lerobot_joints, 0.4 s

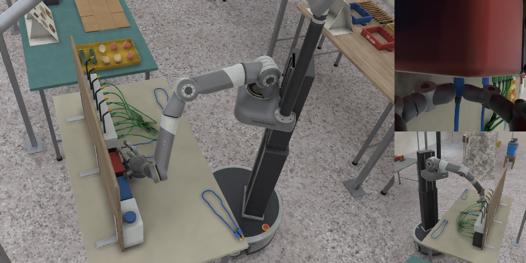R joints -25 90 36 72 94 -98 10, 655 320 862, 72 -46 -52, 29 -48 83, 7, tips 0 -18 158, 30 95 177, 0 12 161, -30 94 177. Torso joints 942. Base. Camera 231 1498 2454, 5 -68 -73, -98 -17 9
{"j1.pos": -25.5, "j2.pos": 89.6, "j3.pos": 35.5, "j4.pos": 71.9, "j5.pos": 94.2, "j6.pos": -98.0, "j7.pos": 9.7, "grip.pos": 4, "thumb_x.pos": 0.0, "thumb_y.pos": -17.9, "thumb_z.pos": 157.7, "index_x.pos": 30.3, "index_y.pos": 94.6, "index_z.pos": 176.7, "middle_x.pos": 0.0, "middle_y.pos": 12.0, "middle_z.pos": 161.5, "ring_x.pos": -30.3, "ring_y.pos": 94.3, "ring_z.pos": 176.5, "t1.pos": 941.8, "forward.pos": 0.0, "left.pos": 0.0, "turn_left.pos": 0.0}

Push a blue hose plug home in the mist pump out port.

{"j1.pos": -25.5, "j2.pos": 89.5, "j3.pos": 35.4, "j4.pos": 72.1, "j5.pos": 94.0, "j6.pos": -98.0, "j7.pos": 9.9, "grip.pos": 5, "thumb_x.pos": 0.0, "thumb_y.pos": -19.9, "thumb_z.pos": 157.8, "index_x.pos": 30.3, "index_y.pos": 93.9, "index_z.pos": 176.4, "middle_x.pos": 0.0, "middle_y.pos": 13.0, "middle_z.pos": 161.5, "ring_x.pos": -30.3, "ring_y.pos": 93.8, "ring_z.pos": 176.5, "t1.pos": 941.8, "forward.pos": 0.1, "left.pos": 0.0, "turn_left.pos": 0.0}
